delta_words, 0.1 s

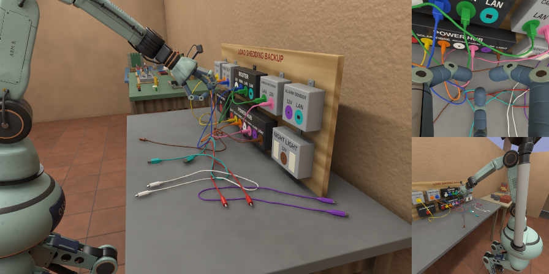R 11 196 958, 76 65 3, -8 14 -99, 27, tips 0 -21 133, 19 11 133, -19 10 132. Base. Camera 424, -1 35 93, 100 4 0

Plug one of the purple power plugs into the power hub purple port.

R right 5 down 10 near 62 tipaway 7 cw 7 open 1t500500500i500500500m500501500
